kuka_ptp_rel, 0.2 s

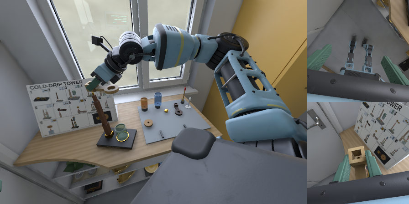R joints 152 54 -111 112 -87 42 25, 574 -176 338, 63 47 -62, 61 -80 1, 32. L joints 130 27 -62 114 -62 115 -84, 350 106 351, 0 0 -100, 0 -100 0, 110. Torso joints 422. Base. Head -48 36. Camera 165 -64 516, 54 -60 -59, -74 -67 0

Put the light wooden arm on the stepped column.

R: PTP_REL {A1 -0.41, A2 -1.31, A3 -0.09, A4 -0.26, A5 -1.91, A6 -0.60, A7 2.42}
R: GRIP(0.5)
L: PTP_REL {A1 -0.06, A2 0.10, A3 0.02, A4 0.01, A5 -0.03, A6 0.01, A7 -0.10}
